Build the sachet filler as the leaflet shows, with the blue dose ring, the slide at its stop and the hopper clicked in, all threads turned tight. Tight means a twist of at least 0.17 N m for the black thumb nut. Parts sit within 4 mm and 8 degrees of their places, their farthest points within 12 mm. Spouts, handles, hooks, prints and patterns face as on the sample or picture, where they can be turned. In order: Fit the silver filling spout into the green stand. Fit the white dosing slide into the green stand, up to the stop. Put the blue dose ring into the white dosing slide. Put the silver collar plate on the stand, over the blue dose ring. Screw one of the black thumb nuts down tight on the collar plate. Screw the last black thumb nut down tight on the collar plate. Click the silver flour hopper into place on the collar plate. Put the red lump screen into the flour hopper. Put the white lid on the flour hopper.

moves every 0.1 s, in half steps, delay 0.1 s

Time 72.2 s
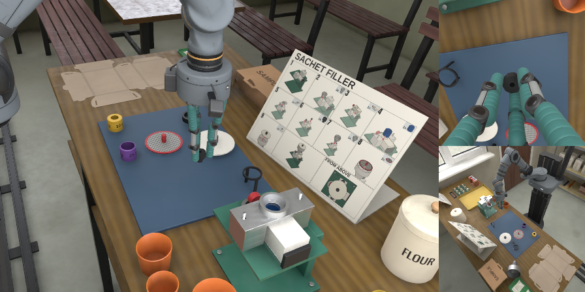C537 R499625413501600501447501415023e460511393

R539452411500496500500
R541452411500494500500
R541454411
R542458409500496500500
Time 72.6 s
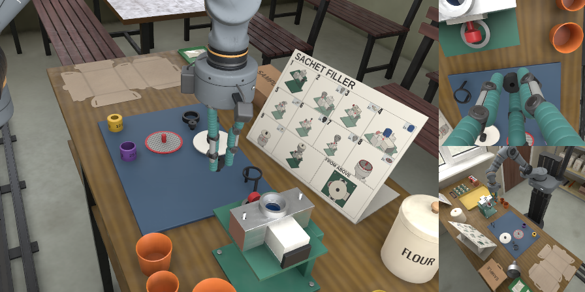C537 R507615395501600501450501413023e460508383

R540466409500496498500
R539476413498496498500
R531494432498496500500
R521512455
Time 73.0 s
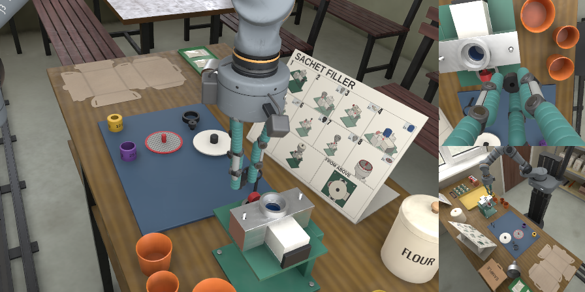C537 R516609374500600501453501412023e462510369

R512520479
R503514494
R500506500
hold
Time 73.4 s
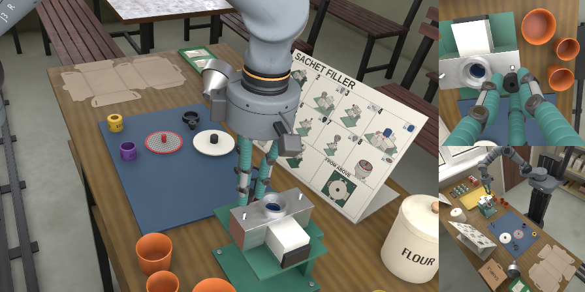C537 R517612371501600500453501412023e464512368

hold
R500506498
R500510496
R500516498
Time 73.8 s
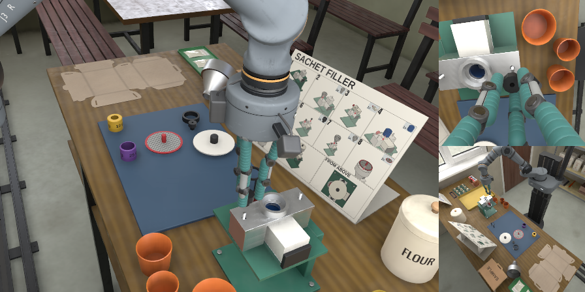C537 R517613371501600500453501412023e465512368

R500522500
R500522500
R500516500
R502508502
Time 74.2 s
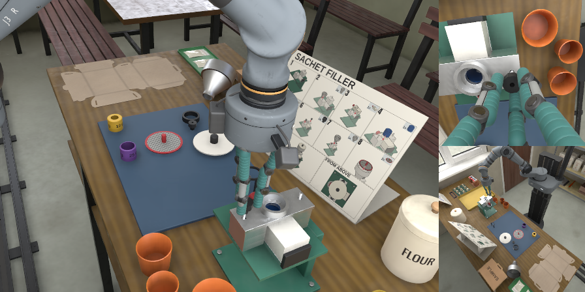C537 R517617371501600500453501412023e466514368

R502504502
R500502502
R498502502
R496500500
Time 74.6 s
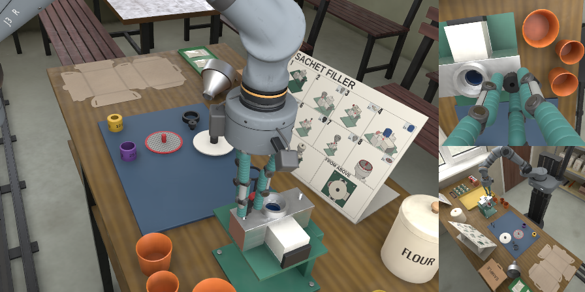C537 R517618371501600500453500412023e466514368

R496500498
R500500498
R502502498
R502502500
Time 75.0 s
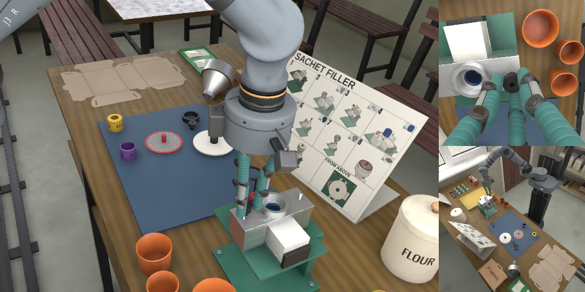C537 R517618371501600500453501412023e466514368

R502502502
R500508502
R498514500
R498512500
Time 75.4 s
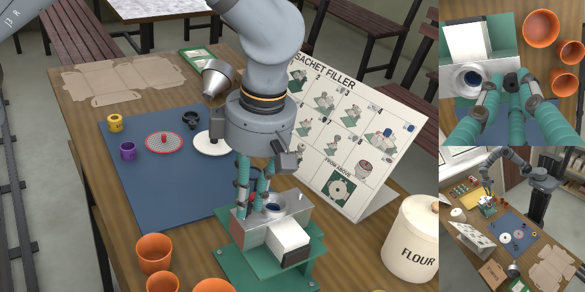C537 R517620371501600500453501412023e467515368

hold
hold
R500504500500544500500
R500504500500588500500
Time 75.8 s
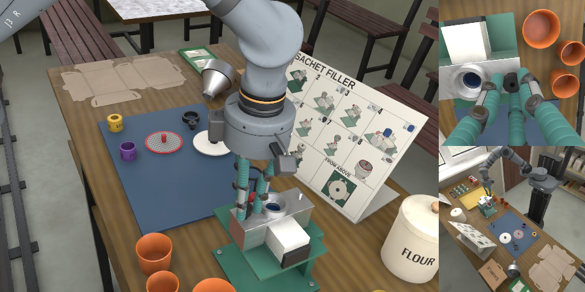C537 R517620371501600500442501418023e467514368

R500504500500604500500
R500504502500606500500
R500504502500608502500
R500504502502608500500
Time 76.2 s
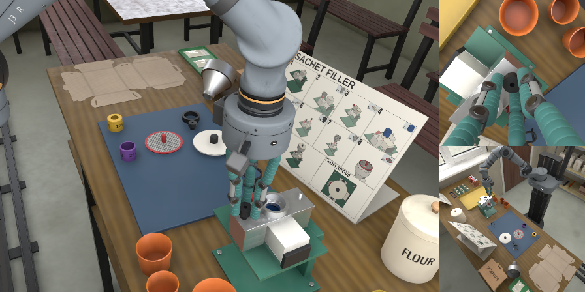C537 R517620371501600500401501484023e468514370

R500504502500608500500
R500504502502606502500
R500504502502606500500
R500504502502608500500
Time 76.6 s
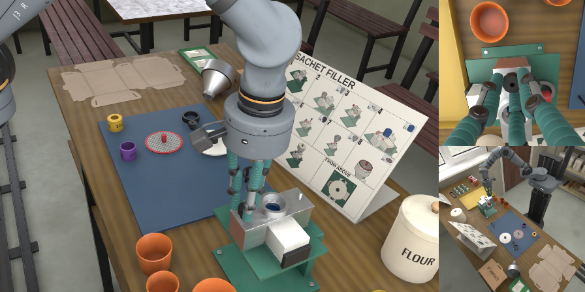C537 R517620371501600500414501551023e468514371

R500504502502608502500
R500504502502606500500
R500504502502606500500
R500504502502608500500
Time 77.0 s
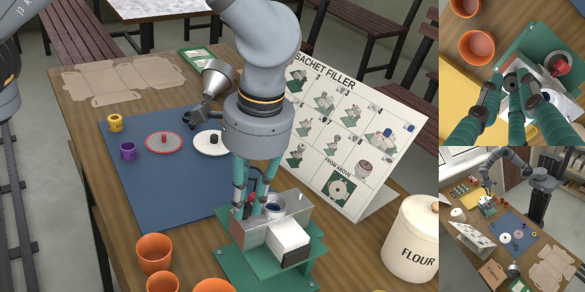C537 R517620371501600500487500599023e468513373

R500502502502608500500
R502502502502606500500
R502502502502606500500
R502502502502608500500
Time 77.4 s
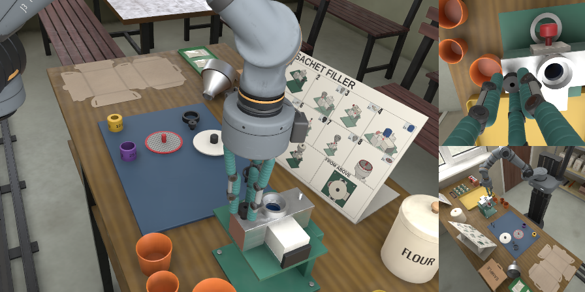C537 R517620371501600500562500578023e468514376

R502502502502608500500
R502502502502606500500
R502502502502604500500
R502502502502604500500
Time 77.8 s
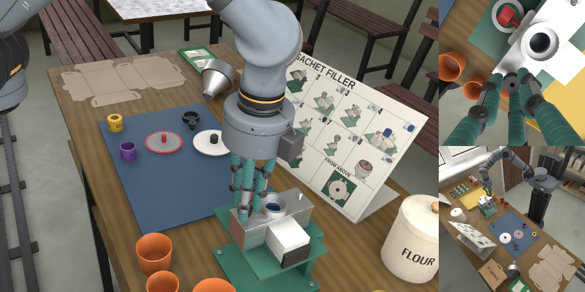C537 R517620371501600500600499509023e468515378

R502502502502606500500
R500502500502606500500
R500502500502606500500
R500502500502606500500e500502500
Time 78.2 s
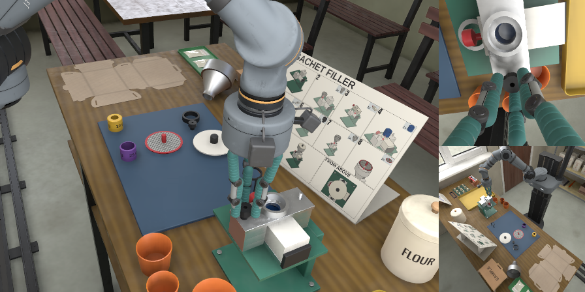C537 R517620371501600500576499435023e467516380

R500502500500606500500
R500502500502604500500
R500502502502604500500
R500502502500598502500
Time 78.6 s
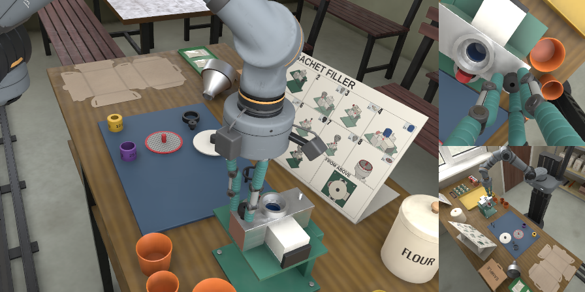C537 R517620371501600500516500401023e467516380

R500502502500562502500
R500502502500522500500
hold
hold
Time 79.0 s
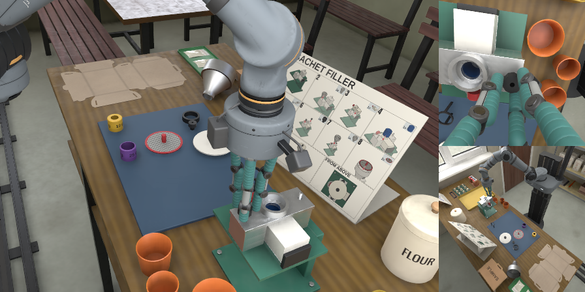C537 R517620371501600500478500402023e467517381

R500502502502500500510
hold
hold
hold
hold
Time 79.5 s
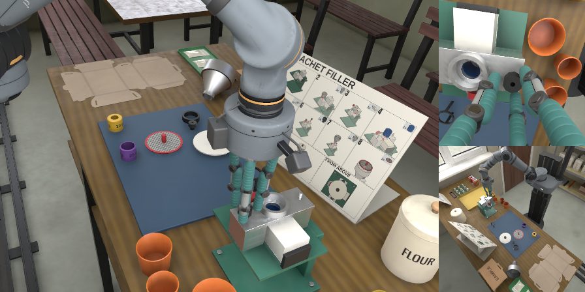C537 R517620371501600501478501402033e467517381

hold
R500500498500492500500
R500500498498454500500
R500500500498414500500
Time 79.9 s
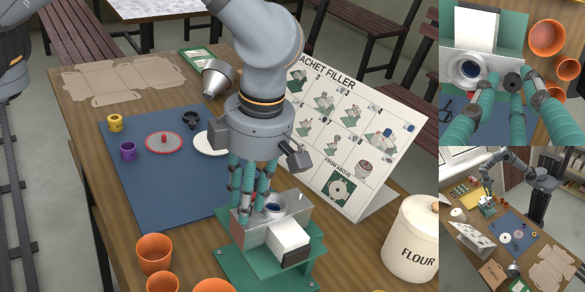C537 R517620371501600500493500400033e467517381

R500500500500396500500
R500500500500394500500
R500500500500394500500
R500500500500394500500
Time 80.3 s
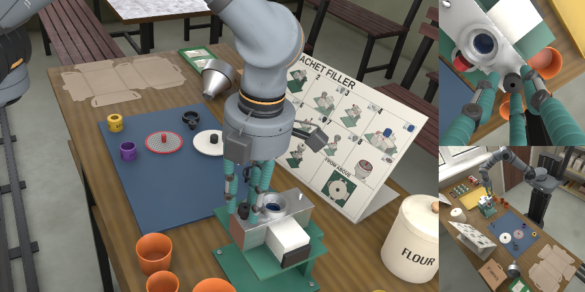C537 R517620371501600500566499425033e467516380

R500500500500392500500
R500500500502392500500
R500500498502394500500
R500500498500394498500
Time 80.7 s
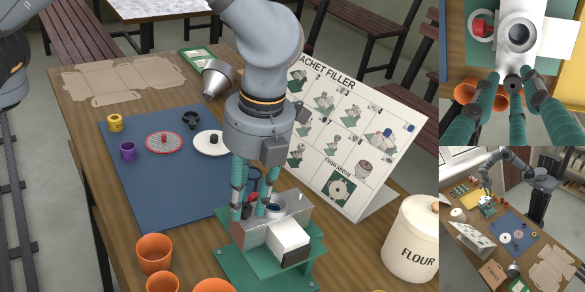C537 R517620371501600500600499497033e468515377

R500500500500394498500
R500500502500394500500
R500500500500394500500
R500500500500392500500
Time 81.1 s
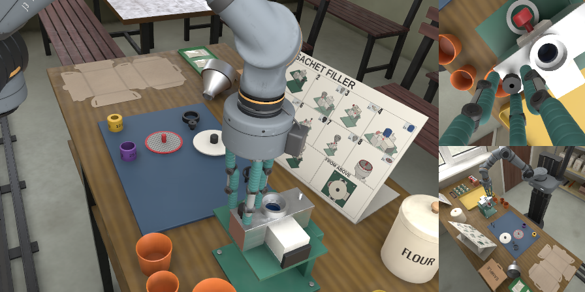C537 R517620371501600500571499570033e468514376

R500500500500392500500
R500500500500394500500
R500500500500394500500
R500500500500394500500
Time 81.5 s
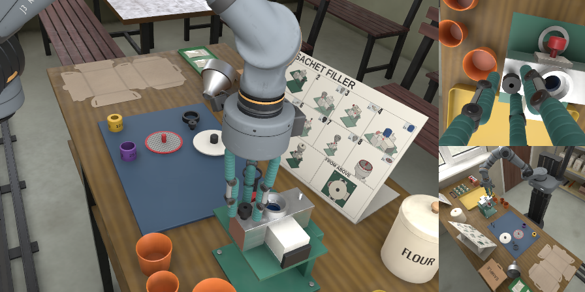C537 R517620371501600500497500600033e468514374

R500500500500394500500
R500500500500394500500
R500500500500392500500
R500500500500392500500
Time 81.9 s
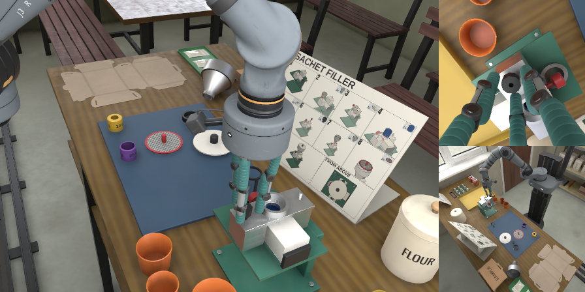C537 R517620371501600500426501567033e468514372

R500500500500394500500
R500500500500394500500
R500500500500394500500
R500500500500400500500
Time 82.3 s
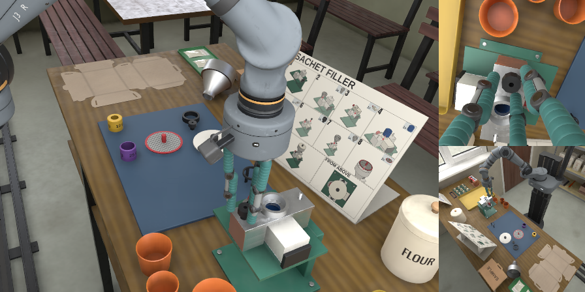C537 R517620371501600500400501492033e468514370

R500500500500438500500
R500500500500478500500
R500500500
hold
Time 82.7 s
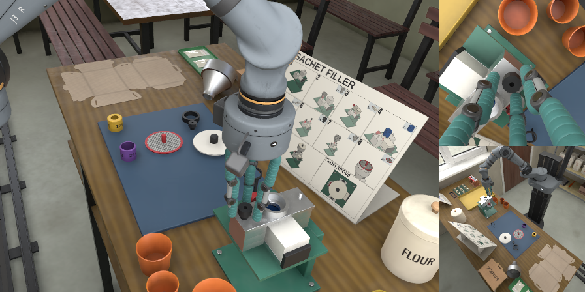C537 R517620371501600500407501464033e468514369

R500500498500502500479
hold
hold
hold
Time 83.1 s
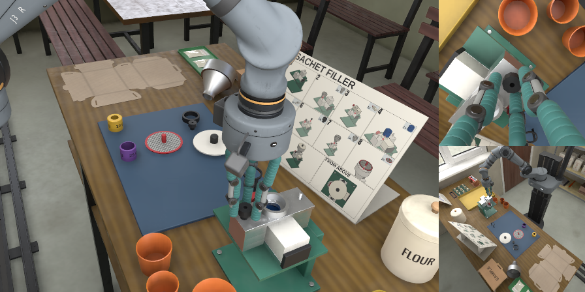C537 R517620371501600500406501465024e467514369

hold
hold
hold
hold
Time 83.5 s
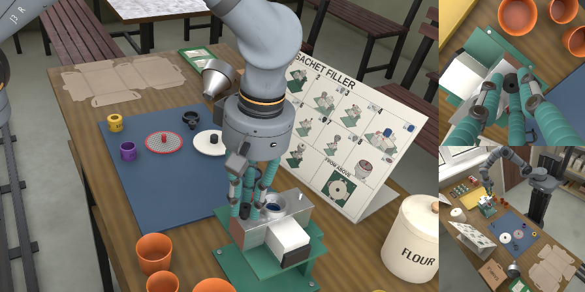C537 R517620371501600500406501465023e468514369

R500502502500508500500
R500502502500544500500
R500502502500584500500
R500502502500604500500
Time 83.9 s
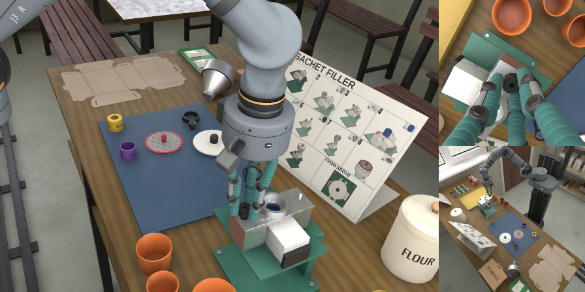C537 R517620371501600500400501498023e468514370

R500502502500608500500
R500502500500606500500
R500502500500606500500
R500502500502608500500
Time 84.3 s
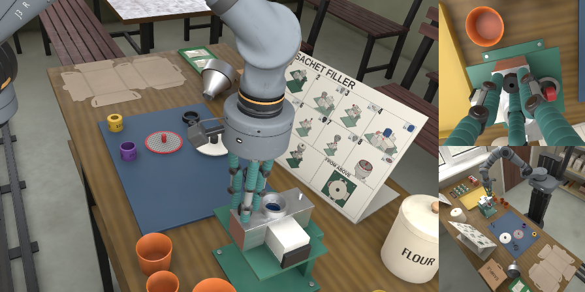C537 R517620371501600500423501563023e468514372

R500502500502606500500
R500502500502606500500
R500502500502608502500
R500502500502608502500
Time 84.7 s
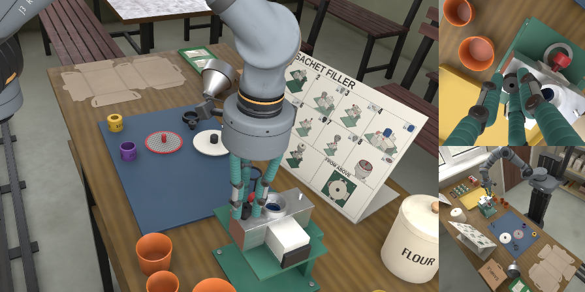C537 R517620371501600500503500600023e468514374

R500502500500608500500
R500502500500606500500e500500502
R500502500500606500500
R500502500500608500500
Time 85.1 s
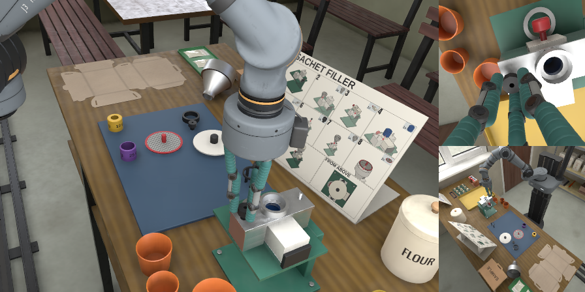C537 R517620371501600500575499567023e468514375

R500502500502608500500
R500502500502606500500
R500502500500606500500
R500502500500606500500
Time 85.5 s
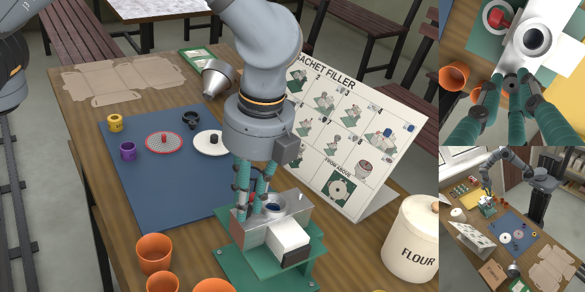C537 R517621371501600500600499502023e468514377

R500502500502608500500
R500502500502608500500
R500502500502606502500
R500502502502606502500
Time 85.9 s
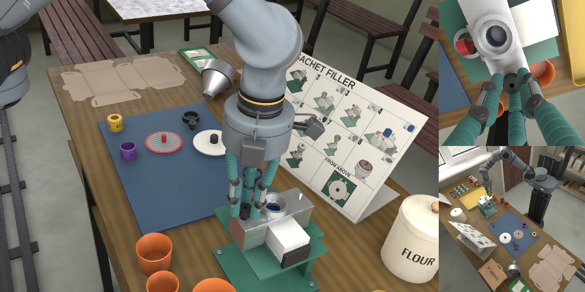C537 R517621371501600500562499422023e467516379

R498502502500608500500
R498502502500608500500
R500502502500600502500
R500502502500560502500
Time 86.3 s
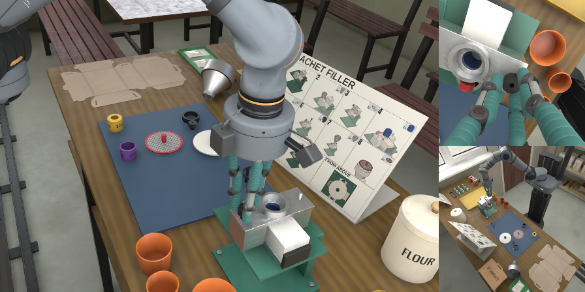C537 R517621371501600500488500401023e467517381

R500502502502520500500
hold
hold
R500502502500500500510
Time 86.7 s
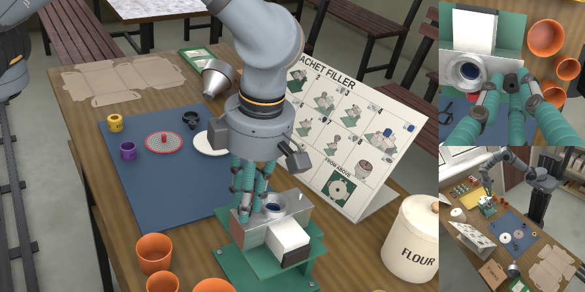C537 R517621371501600500479500402023e467517381

hold
hold
hold
hold
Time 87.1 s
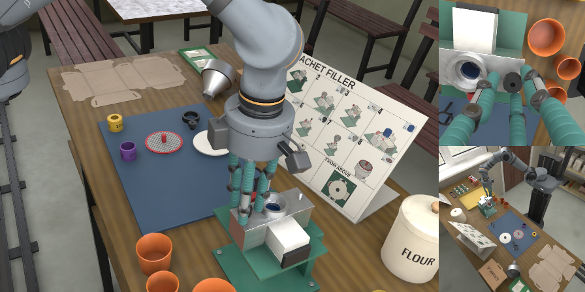C537 R517621371501600500478500402033e467517382

hold
R500500500500492500500
R500500500500454500500
R500500500500414500500
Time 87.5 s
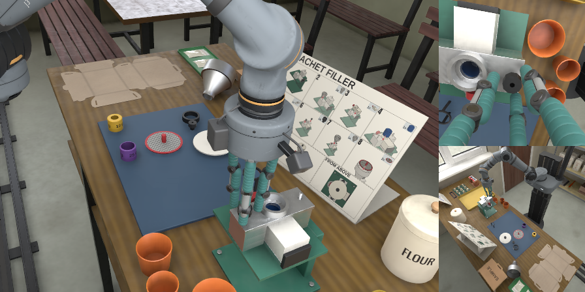C537 R517621371501600500493500400033e467517381

R500500500500398500500
R500500498500394500500
R500500500500392500500
R500500500500392500500
